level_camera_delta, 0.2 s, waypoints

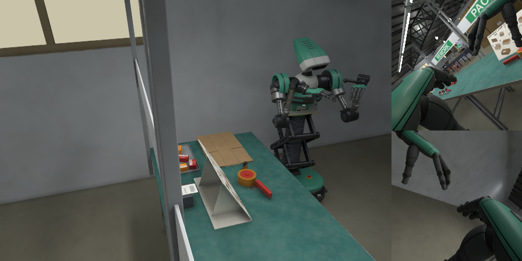R 774 669 1630, 44 82 -37, 70 -57 -42, 96, tips 15 -12 123, 21 106 124, 4 106 125, -13 107 122, -28 104 102. L 952 668 1643, -29 81 -52, 55 58 60, 96, tips 15 12 123, 21 -106 124, 4 -106 125, -12 -107 122, -28 -104 102. Base. Camera 1021, -2 45 89, 100 5 0

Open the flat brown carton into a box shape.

R500500500t500500500i500500500r500500500 L500500500 B515505457
